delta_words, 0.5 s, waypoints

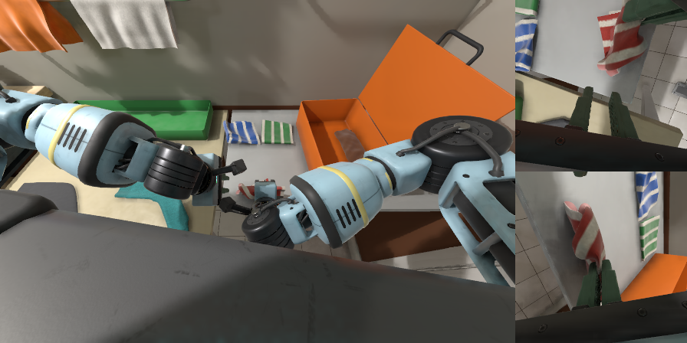R 17 443 218, 0 70 72, -1 -72 70, 4. L -92 419 228, 19 90 39, 2 39 -92, 23. Base. Head 9 57. Camera 1307, 0 84 54, 100 0 0

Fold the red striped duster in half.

R right 13 up 38 away 37 tipnear 11 close 1 L right 0 B500500500 E500500
